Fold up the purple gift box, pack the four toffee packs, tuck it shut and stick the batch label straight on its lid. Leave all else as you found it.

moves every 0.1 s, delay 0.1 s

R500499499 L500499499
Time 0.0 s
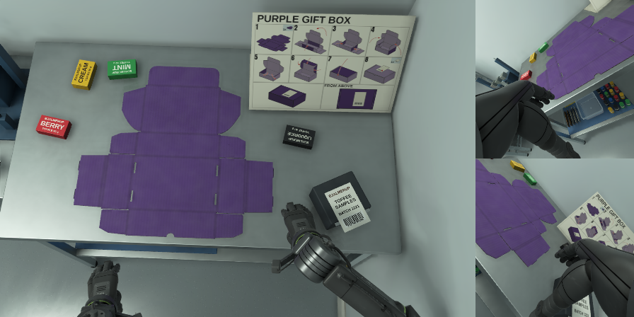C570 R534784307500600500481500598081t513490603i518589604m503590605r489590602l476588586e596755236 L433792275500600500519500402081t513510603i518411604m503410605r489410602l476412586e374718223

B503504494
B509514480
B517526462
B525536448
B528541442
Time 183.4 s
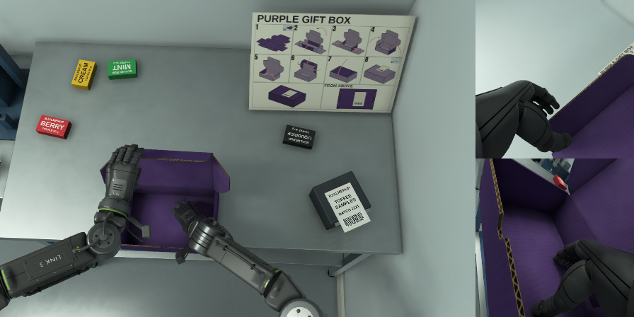C570 R468825320500600502443498582068t512499604i518580605m504579606r490581602l477581589e537759255 L446760340514565575488576436041t512487604i518434605m504434605r490434602l477432592e372738254

R489494503501517500500t500500501 L478489459493506504500e465482473
R486495501502522500500t501498500m500503500 L468501458487509506500e459484467
R485496500503524501500m500500499 L462512459483511507500e457488464
R485497500504525501500m500499498 L459519462480512508500
R485498501505525501500 L458523465478512508500
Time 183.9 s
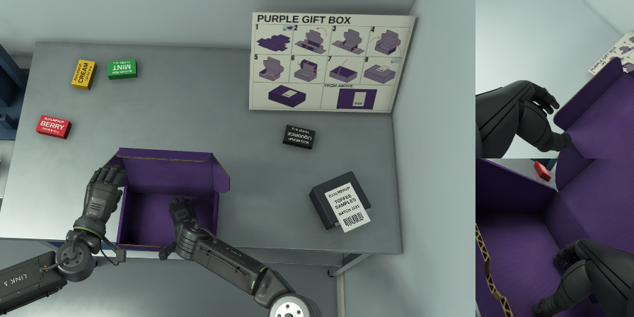C570 R464824322500600504467497594070t513499605i518580605m504581606r490581602l477581589e531757256 L435761325516577562475564427041t512487604i518434605m504434605r490434602l477432592e357733242

R485498501505525501500 L458525466478512508500e465497464
R485498502505524501500 L458525466478512508500e465508468
R487499504504523501500 L458525466478513508500e467515472
R488499508504521501500 L458525466478513508500e469523476
R492500513503515501500 L459525466477513508500e473525479
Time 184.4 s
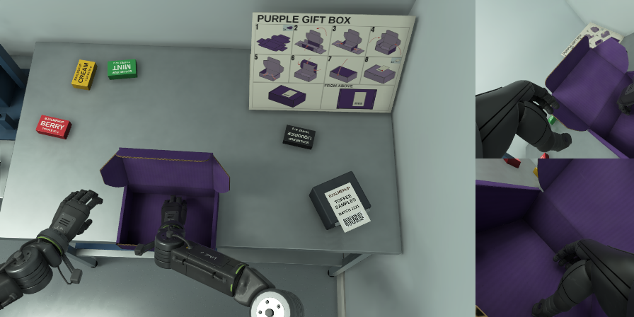C570 R458823324501600509498491600070t513498605i518580605m504581605r490581602l477581589e521758259 L418772312514593535458538418041t512487604i518434605m504434605r490434602l477432592e343736229

R496500519 L462524468478513508500
R500500523 L473518475484510506500
R502499525 L485510485
R503499526
R503499526
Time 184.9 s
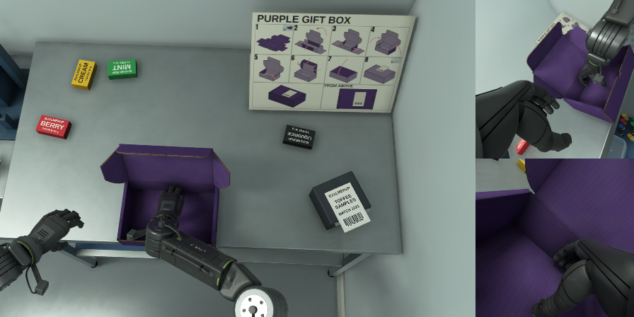C570 R457823332501599510506490599069t513498604i518580605m504580605r490581602l477581589e514761260 L407779303510598515446518418041t512487604i518434605m504434605r490434602l477432592e337742224

R502500526500499500500e481508502
R502500523
R501500509
R501499495
R501499489
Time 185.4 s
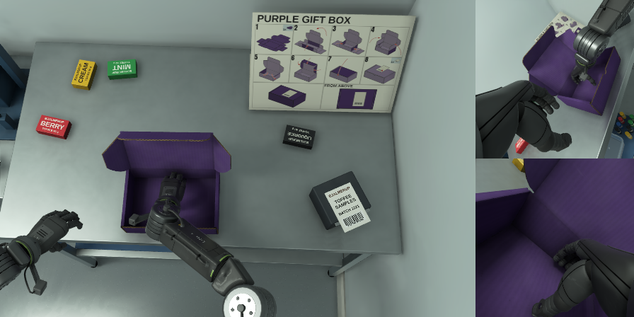C570 R457824339501600510505490599070t513498604i518580605m504581605r490581602l477581589e510763261 L407779303510598515446518418041t512487604i518434605m504434605r490434602l477432592e337742224

hold
R501499495
hold
hold
hold
hold
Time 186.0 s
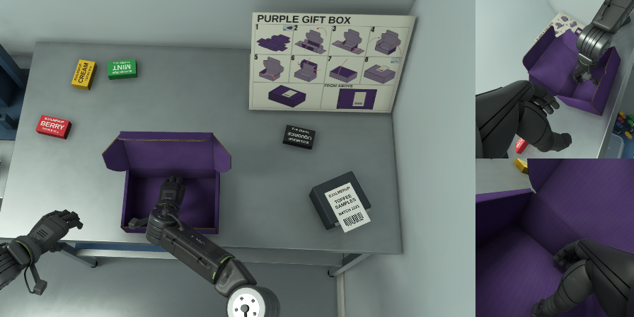C570 R457823337501599510505490599070t513498604i518580605m504581605r490581602l477581589e511762261 L407779303510598515446518418041t512487604i518434605m504434605r490434602l477432592e337742224

R502499498 L502499498
L502498497
R502499498
R502499498
L501499498
hold
R501499499
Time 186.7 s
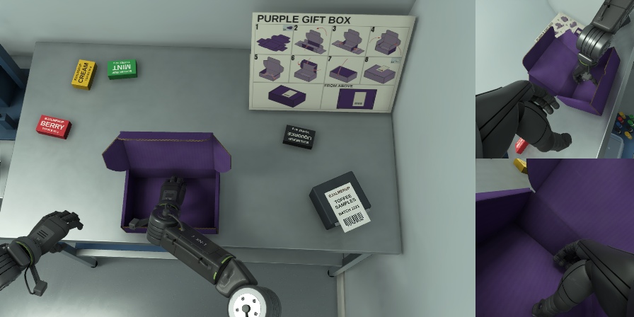C570 R458823337501599510505490599070t513498604i518580605m504581605r490581602l477581589e512762261 L407779302510598515446518418041t512487604i518434605m504434605r490434602l477432592e337742223

hold
R501495499 L498501501499499500500t500503500i500497500m500497500r500496500l500497500
R501478499 L487507511498492500500t500509500i500491500m500491500r500490500l500491500
R501460498 L475514522497485501500t500514500i500486500m500486500r500486500l500488498
R503445497e505471496 L465519531497480501500t500513500i500487500m500487500r500488500l500490497
R507440492500498500500 L460521535497478501500e504509512
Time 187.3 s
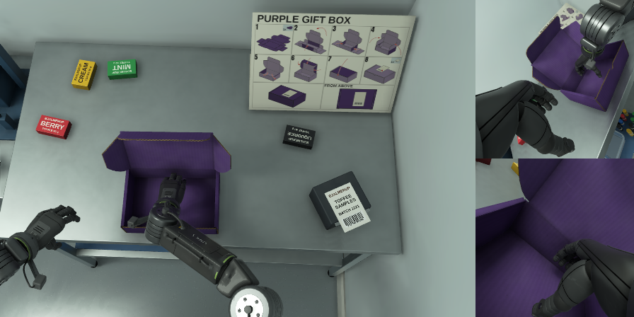C570 R458814337501599510505490599070t513498604i518580605m504581605r490581602l477581589e513757260 L401782308508599513456515412066t512500604i518421605m504421605r490421603l477421590e338743225

R518444483501495500500 L458522537496477501500
R529452473501491500500 L458522537496476501500
R541464463501488501500 L459522537496476501500
R550475455501485501500 L459522537497476501500
R554483450501484501500e576490463 L458523537497476501500
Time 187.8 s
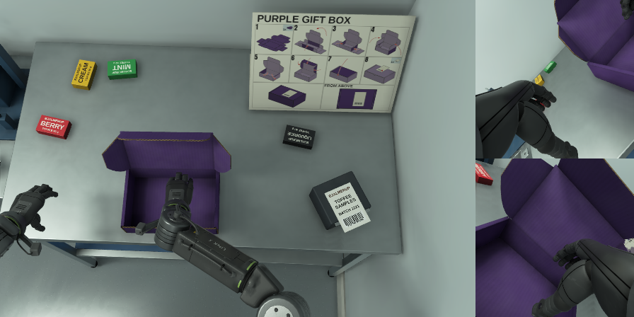C570 R469797327499599512494488599070t513498604i518580605m504581605r490581602l477581589e532746254 L385791322504600509485509402073t512503604i518418605m504418605r490418603l477419589e340745230

R556487448502483500500e575495457 L457523537497476501500e516510525
R556489448501483500500e571499451 L457523537497476502500e518511527
R557490447501483500500e568505446 L457523537496475502500
R557490447501483501500e564509440 L458523537496476501500
R557490447501483501500 L458522538497476501500
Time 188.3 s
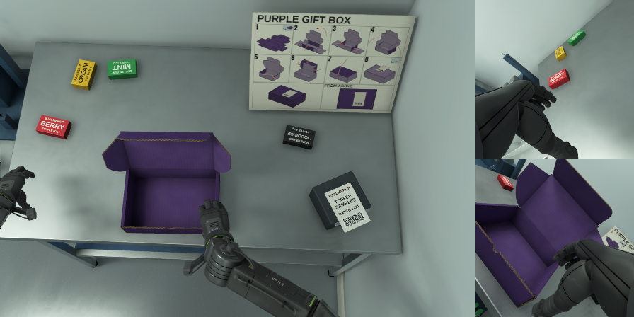C570 R490792308496599515472484595070t513498604i518580605m504581605r490581602l477581589e560745235 L368800337502600503517503401073t512503604i518418605m504418605r490418603l477419589e347749240

R557489448501483501500 L458522538497476501500
R552490451501484500500 L460520535497477502500
R537493464 L471515524498483502500
R521496479500493500500 L484509513
L493503505501496501500
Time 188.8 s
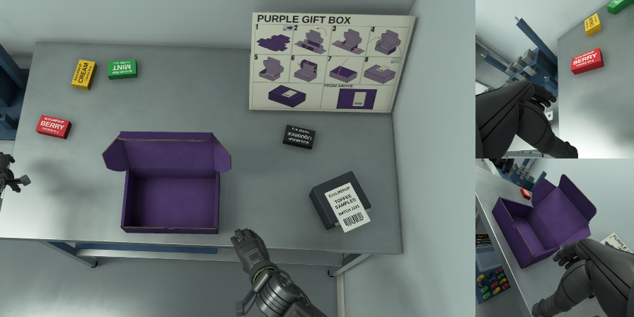C570 R508789292493598516455482588070t513498604i518580605m504581605r490581602l477581589e576752213 L354807349500600499542499409073t512503604i518418605m504418605r490418603l477419589e359755252

L497501501
hold
hold
B501500499
B506502496
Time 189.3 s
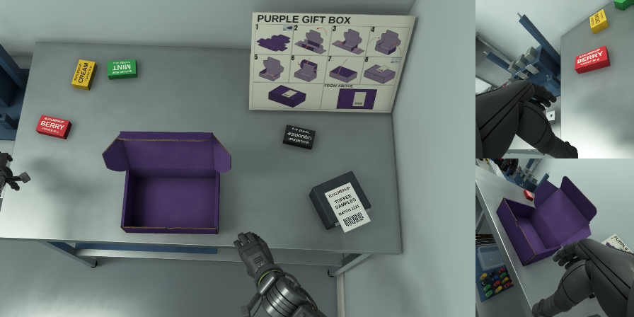C570 R509788291492599515454483587070t513498604i518580605m504581605r490581602l477581589e577753212 L354808349500600500542500409073t512503604i518418605m504418605r490418603l477419589e360756253

B514504489
B524507481
B533509474
B541511468
B547512463
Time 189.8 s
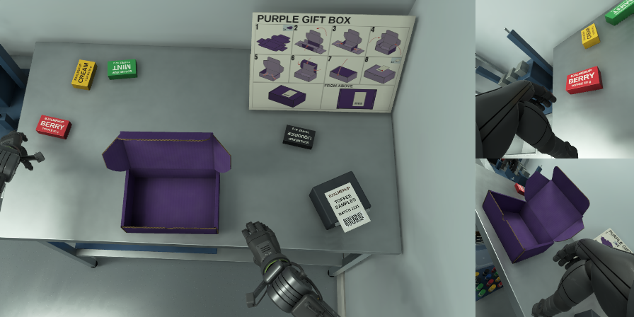C570 R515789301494599516461483591070t513498604i518580605m504581605r490581602l477581589e576753217 L365808371500600500535500406073t512503604i518418605m504418605r490418603l477419589e364756274

B551513460
B554514458
B556514457
B555514457
B552513459
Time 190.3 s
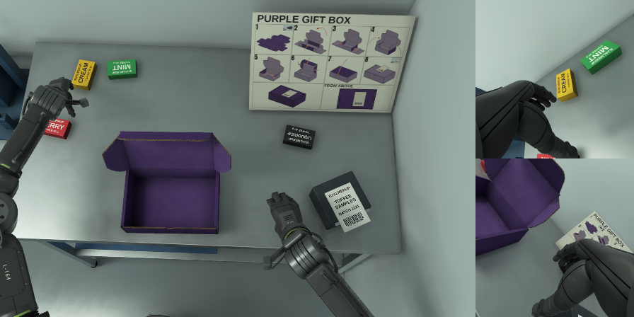C570 R529789319496599517476483595070t513498604i518580605m504581605r490581602l477581589e578753226 L392808411500600500520500402073t512503604i518418605m504418605r490418603l477419589e376756316

B547512463
B541511468
B533510473
B525507480
B515504488
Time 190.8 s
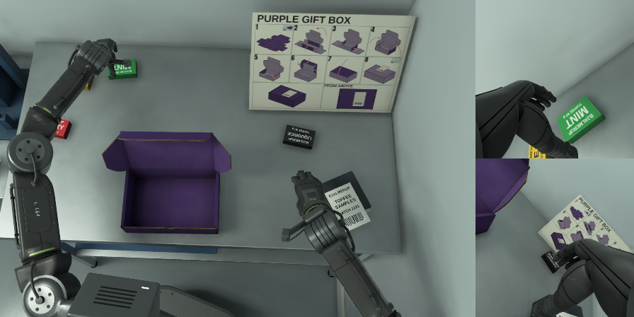C570 R542789330498599517486483598070t513498604i518580605m504581605r490581602l477581589e579753232 L416808437500600500509500400073t512503604i518418605m504418605r490418603l477419589e388755344

B506502495
hold
hold
hold
hold
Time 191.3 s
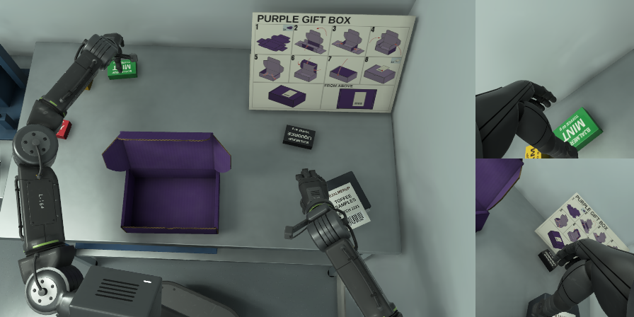C570 R543788330498598517487483598070t513498604i518580605m504581605r490581602l477581589e579753232 L417807438500600500508500400073t512503604i518418605m504418605r490418603l477419589e390756346

hold
hold
hold
L497498498
L495498499500499500500
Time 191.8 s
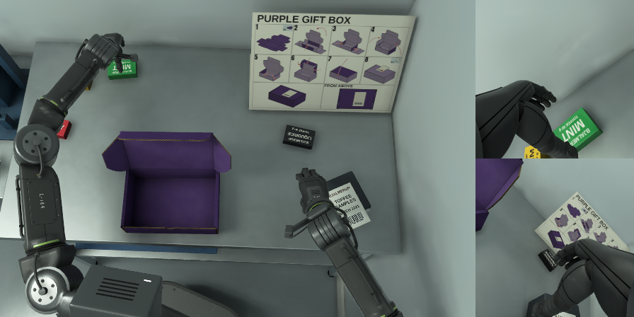C570 R543788331498599517487483598070t513498604i518580605m504581605r490581602l477581589e579753232 L417808439500600500508500400073t512503604i518418605m504418605r490418603l477419589e390756346

L495498499
hold
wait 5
L499499499
hold
hold
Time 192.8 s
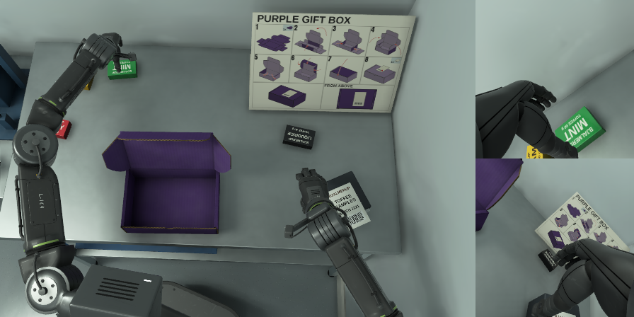C570 R543788331498599517487483598070t513498604i518580605m504581605r490581602l477581589e579753233 L416807439500600500509500400073t512503604i518418605m504418605r490418603l477419589e389756346

hold
L497510499501499500500
L495521499
L494529499
L495530499500499500500
L497528499
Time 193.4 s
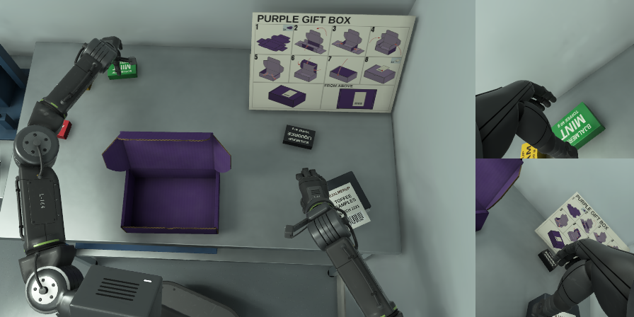C570 R543788331498599517487483598070t513498604i518580605m504581605r490581602l477581589e579753233 L415815439500600500510500401073t512503604i518418605m504418605r490418603l477419589e389759346

L498526499
L499523499
L499521499
L500515499
hold
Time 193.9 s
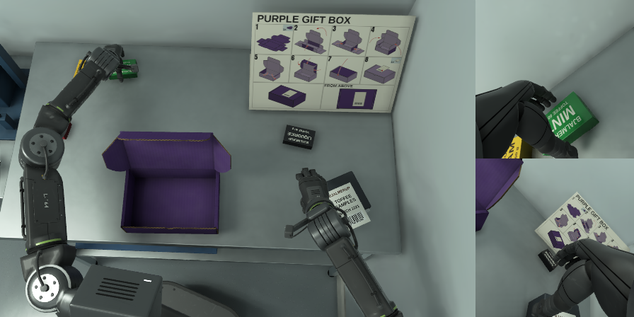C570 R543789331498599517487483598070t513498604i518580605m504581605r490581602l477581589e579753232 L414824439500600500511500401073t512503604i518418605m504418605r490418603l477419589e390764347

L500503498
hold
hold
hold
Lt500496500i500503500m500503500r500501499l500503501
Lt500494500i500505500m500505500r500503499l500505502
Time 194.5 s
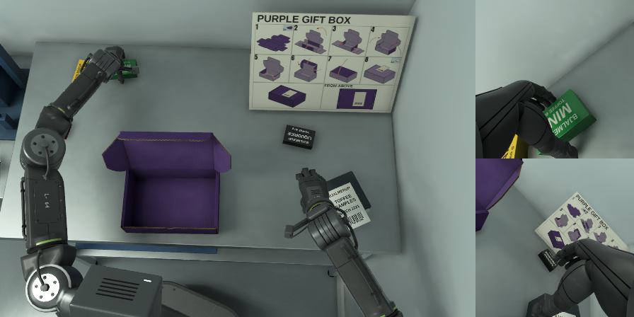C570 R543788331498599517487483598070t513498604i518580605m504581605r490581602l477581589e579753232 L414825439500600500511500401071t512503604i518419605m504419605r490419602l477420590e390764347

Lt500494500m500505500r500504500l500505502
Lt500494500i500505500m500505500r500505500l499505501
Lt500494500i500505500m500505500r500506500l499505500
Lt500495500i500505500m500505500
Lt500495500i500505500m500505500r500505500l500503499
